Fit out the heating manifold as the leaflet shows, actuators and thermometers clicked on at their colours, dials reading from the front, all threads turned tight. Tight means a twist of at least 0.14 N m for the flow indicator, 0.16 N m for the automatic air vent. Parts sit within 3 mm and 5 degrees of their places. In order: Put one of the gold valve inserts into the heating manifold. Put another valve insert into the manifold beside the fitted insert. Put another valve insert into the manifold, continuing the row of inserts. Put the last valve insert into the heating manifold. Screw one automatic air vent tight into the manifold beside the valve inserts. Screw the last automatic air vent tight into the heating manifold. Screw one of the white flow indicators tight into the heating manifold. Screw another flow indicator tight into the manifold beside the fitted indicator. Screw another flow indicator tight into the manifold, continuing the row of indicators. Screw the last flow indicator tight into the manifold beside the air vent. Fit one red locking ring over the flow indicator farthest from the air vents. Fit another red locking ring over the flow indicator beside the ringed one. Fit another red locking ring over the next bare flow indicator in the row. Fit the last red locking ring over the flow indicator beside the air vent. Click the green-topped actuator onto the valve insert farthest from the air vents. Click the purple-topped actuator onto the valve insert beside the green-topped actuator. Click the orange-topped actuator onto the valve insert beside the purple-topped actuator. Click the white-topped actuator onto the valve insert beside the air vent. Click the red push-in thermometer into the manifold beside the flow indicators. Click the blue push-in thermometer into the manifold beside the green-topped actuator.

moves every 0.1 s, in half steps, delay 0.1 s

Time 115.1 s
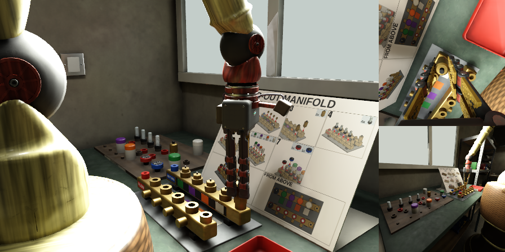C514 R522566398500600500446500416028e471410366

R500498497500626500500
R500498497500626500500
R500498497500628500500
R500498497500628500500
R500498497501628499500
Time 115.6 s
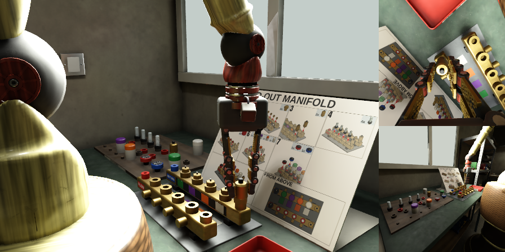C514 R522566398499600499401499511028e472411367

R499498499501628499500
R500498497500628500500
R500498497500628500500
R500498497500626500500
R500496497500626500500
